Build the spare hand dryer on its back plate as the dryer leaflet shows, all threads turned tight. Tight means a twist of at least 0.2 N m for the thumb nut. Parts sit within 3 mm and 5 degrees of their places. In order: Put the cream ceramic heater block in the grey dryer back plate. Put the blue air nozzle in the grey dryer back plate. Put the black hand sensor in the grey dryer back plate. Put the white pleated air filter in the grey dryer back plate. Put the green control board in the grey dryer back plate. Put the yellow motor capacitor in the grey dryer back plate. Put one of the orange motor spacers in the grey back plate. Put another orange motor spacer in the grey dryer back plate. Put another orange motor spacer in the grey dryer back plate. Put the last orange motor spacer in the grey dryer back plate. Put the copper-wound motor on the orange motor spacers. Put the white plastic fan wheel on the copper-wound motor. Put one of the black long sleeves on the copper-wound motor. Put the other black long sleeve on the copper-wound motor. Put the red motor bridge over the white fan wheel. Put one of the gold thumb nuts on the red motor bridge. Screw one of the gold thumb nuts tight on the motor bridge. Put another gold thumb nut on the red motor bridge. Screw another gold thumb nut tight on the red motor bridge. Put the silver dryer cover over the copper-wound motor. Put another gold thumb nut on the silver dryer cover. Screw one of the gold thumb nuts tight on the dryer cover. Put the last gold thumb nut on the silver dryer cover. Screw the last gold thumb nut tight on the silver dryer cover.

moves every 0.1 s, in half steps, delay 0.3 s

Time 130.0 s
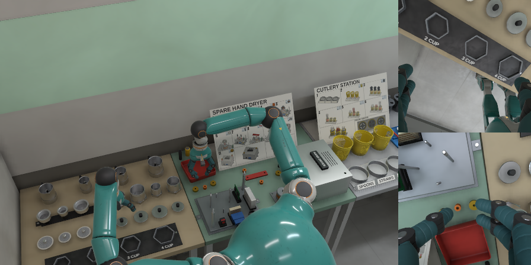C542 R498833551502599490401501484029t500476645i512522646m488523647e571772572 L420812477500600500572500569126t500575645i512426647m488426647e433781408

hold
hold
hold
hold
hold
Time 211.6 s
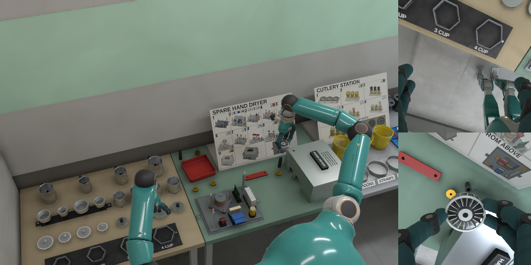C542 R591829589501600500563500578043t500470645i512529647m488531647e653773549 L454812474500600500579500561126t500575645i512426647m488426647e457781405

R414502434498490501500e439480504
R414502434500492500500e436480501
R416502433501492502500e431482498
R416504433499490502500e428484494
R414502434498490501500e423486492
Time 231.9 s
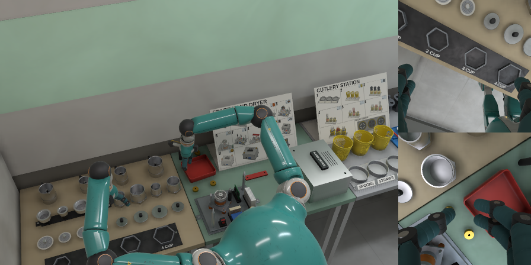C542 R482838572494600508522494597023t500479645i512520646m488519646e560768568 L415812483500600500574500567126t500575645i512426647m488426647e424782415

R481526584504514507500
R484524571503508503500
R486522556e473526499
R487518543500500500500e476524496
R491516536e479522497
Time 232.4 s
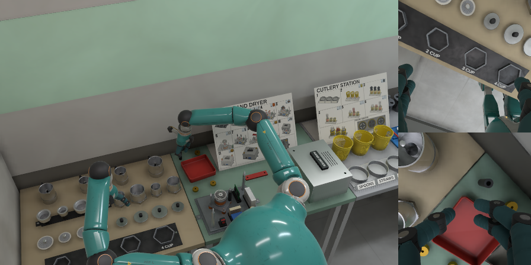C542 R477844597488598513545493589023t500479645i512520646m488519646e556776571 L415812483500600500574500567126t500575645i512426647m488426647e424782415

R495512520
hold
hold
hold
R500516500t500502500i500497500m500498500
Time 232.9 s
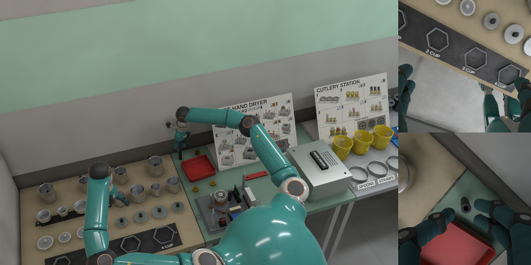C542 R474848608488598514546493589023t500479645i512520646m488519646e549783571 L415812483500600500574500567126t500575645i512426647m488426647e424782415

R500532500502500501500t500503499i500498499
R500532500t500502500i500498500
R502522499t500502500i500498500m500498500
R500512500t500500501i500499500m500499500
Rt500503499i500499499m500498499
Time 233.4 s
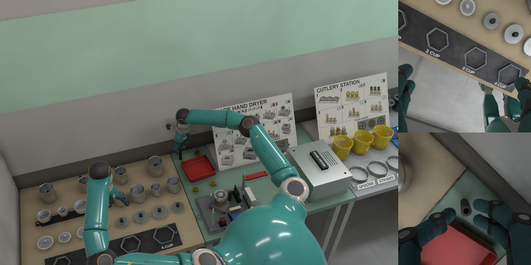C542 R474852608488598515546492589020t500481645i512518646m488518646e550784571 L415812483500600500574500567126t500575645i512426647m488426647e424782415

Rt500499500i500500501m500501500
Rt500499500i500501501
Rt500503501i500498501m500497501
Ri500495500
Rt500505500i500494500m500495500
Rt500506500i500494500m500494500
Rt500506500i500494500m500494500
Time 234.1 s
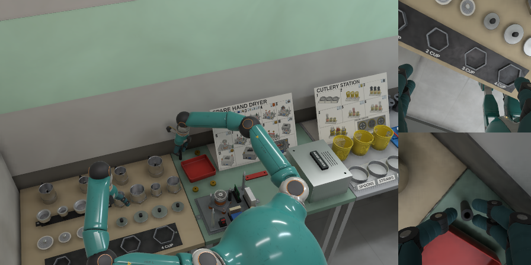C542 R474855608488598515546492589017t500482645i512517647m488517646e550785572 L415812483500600500574500567126t500575645i512426647m488426647e424782415

Rt500501500i500499500m500497500
Rt500504498i500497498m500497498
Rt500507496i500494497m500495497
Rt500510495i500492497m500493497
Ri500493497
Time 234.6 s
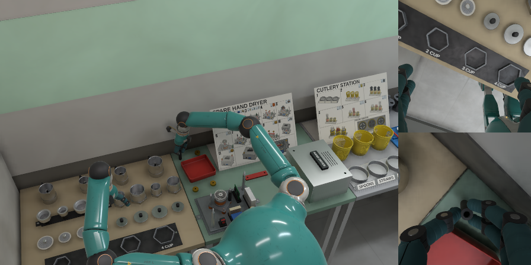C542 R474855608488598515546492589006t500488647i512511648m488511648e550785572 L415812483500600500574500567126t500575645i512426647m488426647e424782415

Ri500493497
Rm500493497
hold
R501496498
R503472489
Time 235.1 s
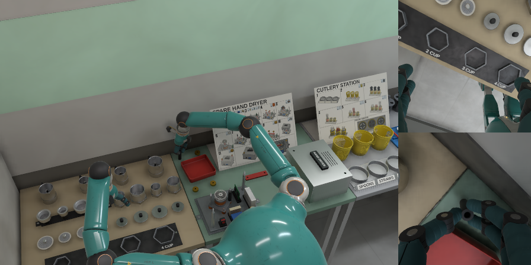C542 R474855608488598515546492589004t500489645i512510646m488511647e550785572 L415812483500600500574500567126t500575645i512426647m488426647e424782415

R509446479500498500500
R518432460500492500500
R526432441499486498500e538444494
R531442432499476498500e544446494
R534458427501466498500
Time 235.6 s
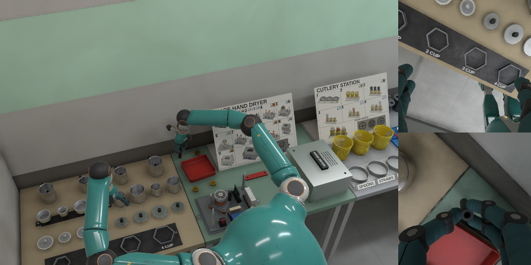C542 R475849605487598515545492589004t500489645i512510646m488511646e552782572 L415812483500600500574500567126t500575645i512426647m488426647e424782415

R538468424501462498500
R539474421499462496500
R539476421499462496500
R539478421499460498500e541480497
R539476421499462498500e538478494
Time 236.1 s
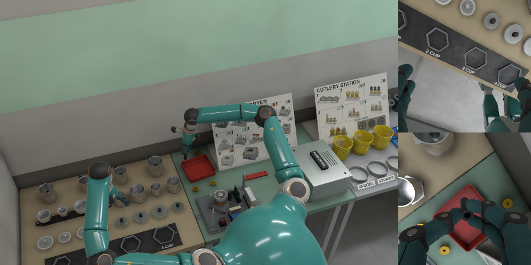C542 R483835587485598513522491597004t500489645i512510646m488511646e566769571 L415812483500600500574500567126t500575645i512426647m488426647e424782415

R539478421499462498500e533480493
R539478421499462498500
R539478421499462498500
R539478421501462496500
R539480421501462498500
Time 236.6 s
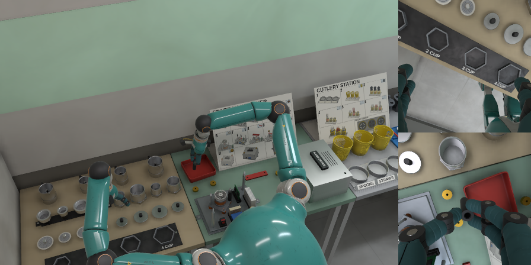C542 R494828564483598507485490598004t500489645i512510646m488511646e577764570 L415812483500600500574500567126t500575645i512426647m488426647e424782414

R538488419501462498500
R538492424499466498500e506500500
R532498435499478498500e502502501
R524504452499490498500
R512502474
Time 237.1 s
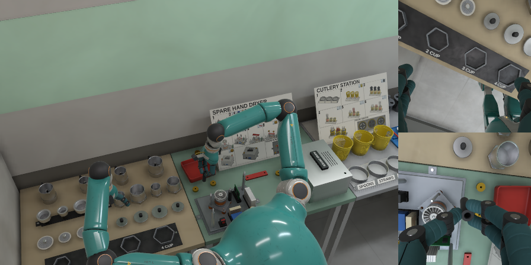C542 R505823542483599502451490586004t500489645i512510646m488511646e583761569 L415812483500600500574500567126t500575645i512426647m488426647e424782414

R504500493
hold
hold
R498500501
R498504499499500498500
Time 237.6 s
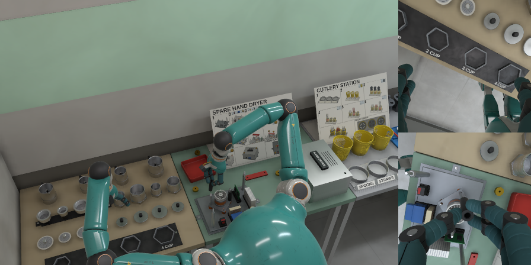C542 R510823531484599501442490581004t500489645i512510646m488511646e583760568 L415812483500600500574500567126t500575645i512426647m488426647e424782415

R497510497501500496500
R498512499500502494500
R498510499500502494500
R497510497503500495500
R498510499503500495500
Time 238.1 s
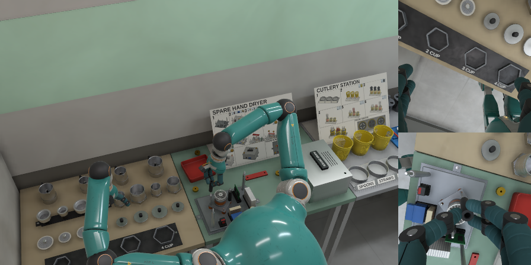C542 R510824531485599500442491581004t500489645i512510646m488511646e582760568 L415812483500600500574500567126t500575645i512426647m488426647e424782415

R499510498t500508497i500495499m500492497
R499510498
R500512500
R500512500
R500510500
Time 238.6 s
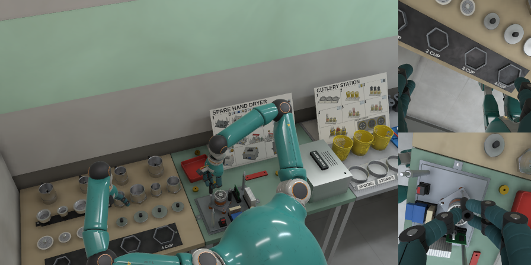C542 R509827530491600502442493581004t500489645i512510646m488511646e578760568 L415812483500600500574500567126t500575645i512426647m488426647e424782415

R500506500
hold
hold
R500524500499500498500
R500546500
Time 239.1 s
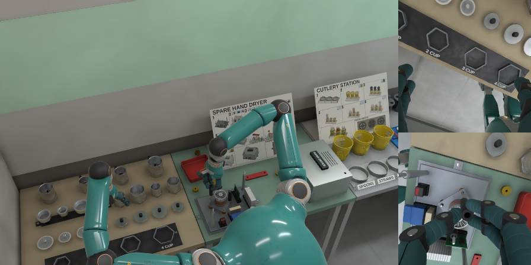C542 R509830530490600502442493581004t500489645i512510647m488511646e577761569 L415812483500600500574500567126t500575645i512426647m488426647e424782415

R500556500e486514508
R500556500e485514506
R500550500e487512506
R501540502e489514507
R500526500
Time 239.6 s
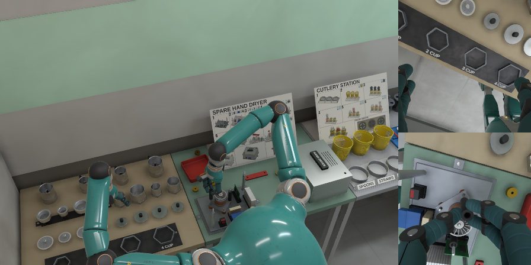C542 R509838530491600502442494581004t500489645i512510647m488511646e575764570 L415812483500600500574500567126t500575645i512426647m488426647e424782414

R500520500
R500510500
hold
hold
R500500500
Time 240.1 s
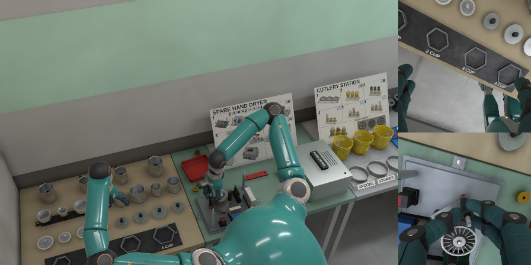C542 R509848530491600502442494581004t500489645i512510647m488511646e571767571 L415812483500600500574500567126t500575645i512426647m488426647e424781414

hold
hold
hold
R500500500
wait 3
Ri500495498
R500502500t500504499i500497499m500496499
Rt500499500i500501500m500501500
R500504500t500498500i500502500m500502500
Rt500497500i500503500m500503500
Rt500496500i500504500m500504500
Rt500492500i500510500m500509500
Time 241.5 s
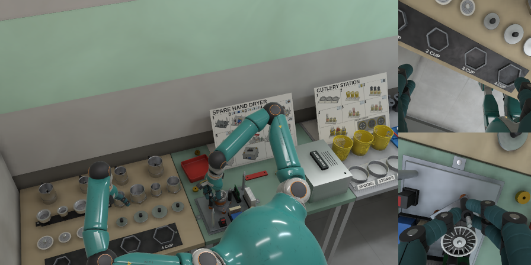C542 R510848530491600502442494581005t500488645i512510647m488511647e572767571 L415812483500600500574500567126t500575645i512426647m488426647e424781414

Rt500484500i500517500m500516500
Rt500486500i500515500
hold
hold
hold
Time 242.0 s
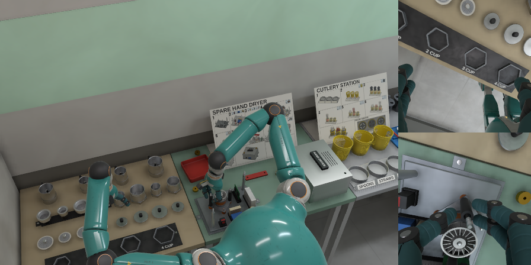C542 R510848530491600502442494581019t500481646i512517647m488518647e571767571 L415812483500600500574500567126t500575645i512426647m488426647e424781414

Rt500499500
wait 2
R500488500
R500470500
R500468500
hold
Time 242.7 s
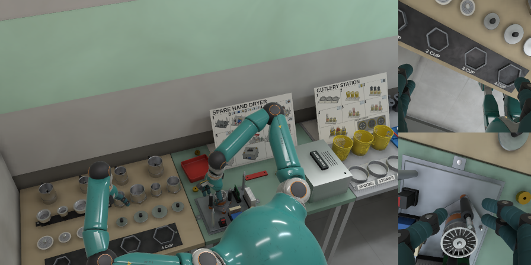C542 R510848530491600502442494581044t500469646i512530647m488530647e571767571 L415812483500600500574500567126t500575645i512426647m488426647e424781414

hold
hold
hold
Rm500501500
Rt500492502i500507502m500508502
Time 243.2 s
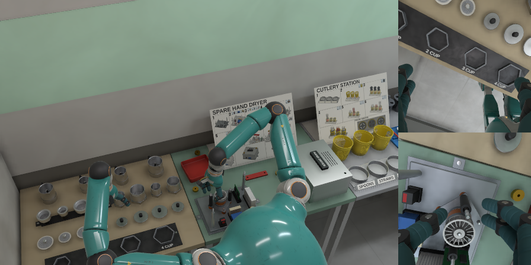C542 R509843530491600502442494581044t500469646i512530647m488530647e573765571 L415812483500600500574500567126t500575645i512426647m488426647e424781414

Rt500478504i500522503m500522503
Rt500465502i500535501m500533502
Rt500468499i500535498m500531499
Rt500480497i500524497m500524497
Rt500489497m500513497
Rt500494498
Ri500500499
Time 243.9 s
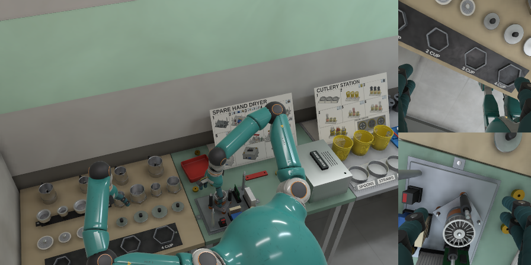C542 R509843530491600502442494581108t500436649i512563649m488561650e573765571 L415812483500600500574500567126t500575645i512426647m488426647e424781414

R503496503t500504499i500495499m500496499
R511484510499502498500t500512500i500488500m500488500
R519474518497504497500i500489500
R531478529497506497500t500509499i500489499m500489499
R541486539497508497500t500507499i500490499m500490499
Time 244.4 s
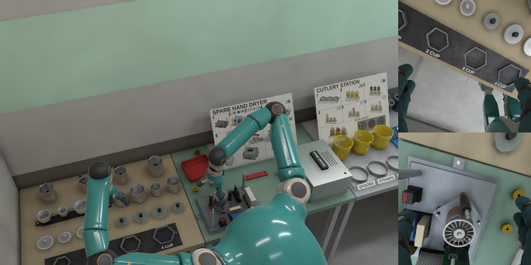C542 R510843530491600502442494581126t500427646i512572647m488572647e574765571 L415812483500600500574500567126t500575645i512426647m488426647e424781414

R549496545497508495500t500506500i500489500m500489500
R554504548497508495500t500506500i500488500m500488500e570516506
R555512551497508495500t500506500i500487497m500487497e573516503
R555514550497508495500t500508499i500488492m500488492e569524504
R555518550497508495500t500508500i500487485m500487485e567530503
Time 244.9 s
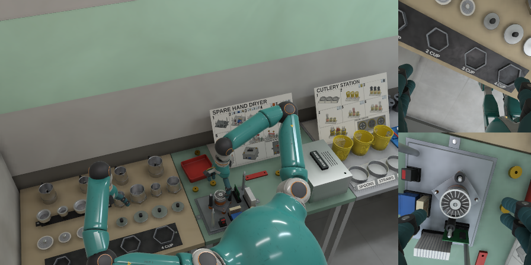C542 R519838538495600499446498584094t500442646i512554646m488554646e587768573 L415812483500600500574500567126t500575645i512426647m488426647e424781414

R555520550497508495500t500509497i500489487m500489487e565528497
R555520550497508495500t500509494i500489492m500489492
R552520548497508497500t500509490i500497497m500496497
R552520548497508495500t500513487i500496500m500496500
R553522550497510495500t500511490
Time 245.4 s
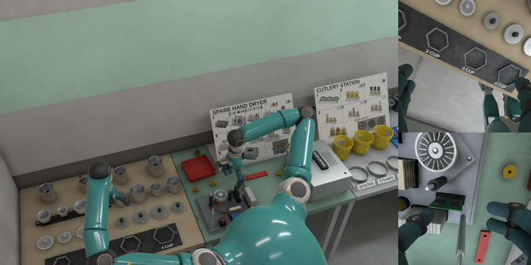C542 R535843552499600495453504588062t500453645i512532633m488532633e607774573 L415812483500600500574500567126t500575645i512426647m488426647e424782414

R552524548495510495500t500508495m500498500
R550526549495508497500t500500504i500499499
R552530546497508497500t500498503i500496498m500496498
R549532545497508495500t500497500i500499500m500499500
R544534540497506495500t500503496
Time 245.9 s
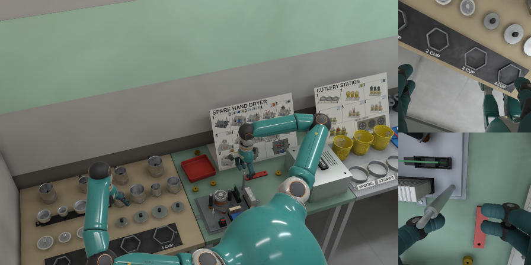C542 R550849565502600491461509592039t500470630i512526631m488526631e623782570 L415812483500600500574500567126t500575645i512426647m488426647e424782414

R536536534497506497500
R525538524498506499500t500503498i500501500m500501500
R517534516498506499500t500504499
R508520506
hold
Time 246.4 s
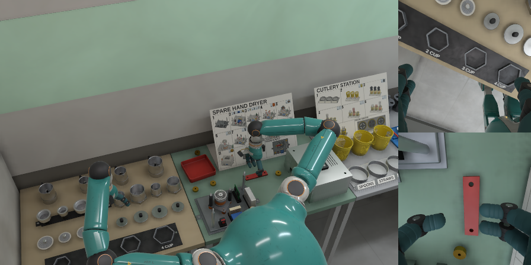C542 R562858576504599486467514593038t500470630i512525631m488525631e631787567 L415812483500600500574500567126t500575645i512426647m488426647e424782414

hold
hold
R498518499
R497534497498500499500t500502500i500498500m500498500
R497532497
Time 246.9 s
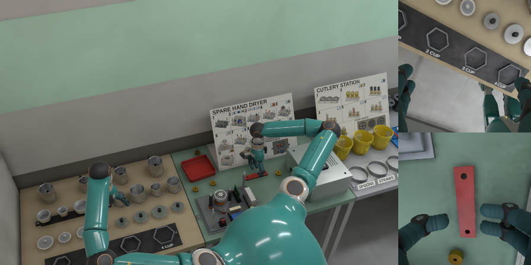C542 R565862578505599485470516594035t500473629i512525630m488525630e632788566 L415812483500600500574500567126t500575645i512426647m488426647e424782414

R499524498
R500514500
Ri500499500m500499500
Rt500503498i500497499m500497499
Rt500501500i500500501m500500501
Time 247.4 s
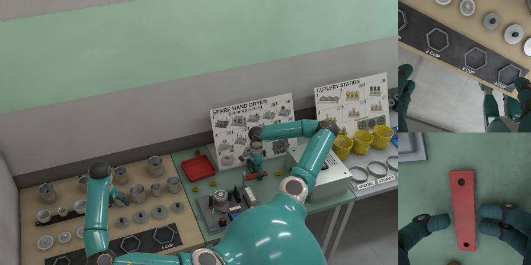C542 R564868578506599484470517594032t500475629i512524630m488524630e630788568 L415812483500600500574500567126t500575645i512426647m488426647e424782415

Rt500503501i500497501m500497501
Rt500504501i500496501m500496501
Ri500495500m500495500
Rt500504500i500495500m500495500
Rt500498500i500498500m500499500
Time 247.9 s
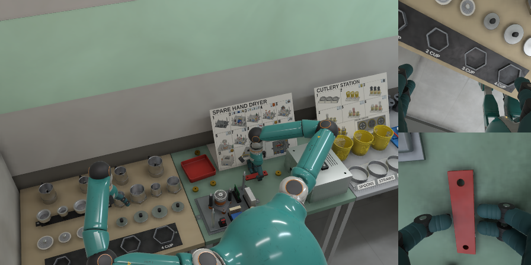C542 R564869578505599484470517594028t500477629i512522630m488522630e629788568 L415812483500600500574500567126t500575645i512426647m488426647e424782414

Rt500501498i500498499m500498499
Rt500502498
Rt500504499i500498499m500497499
Rt500504499
Rt500505499i500497499m500497499
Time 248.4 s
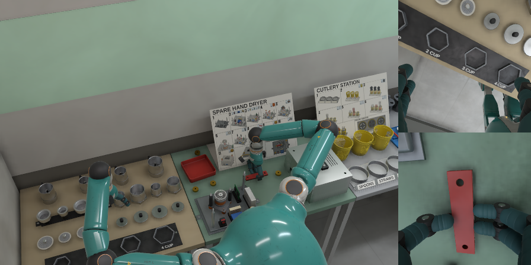C542 R564869578505599484470517594021t500479629i512517630m488518630e629788568 L415812483500600500574500567126t500575645i512426647m488426647e424782414

R500502500t500505498i500496499m500496499
R500500500t500506498
R500496500i500495498m500495498
R500488500
R500466500t500508496i500494497m500493497
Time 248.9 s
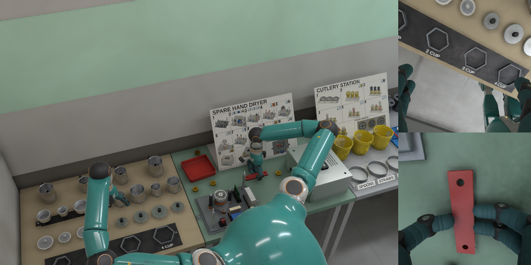C542 R564869578505599484470517594020t500480629i512517630m488517631e629788568 L415812483500600500574500567126t500575645i512426647m488426647e424782414

R499442498
R496420493
R491408488498500501500
R480408480
R471414470498500499500t500509495i500493498
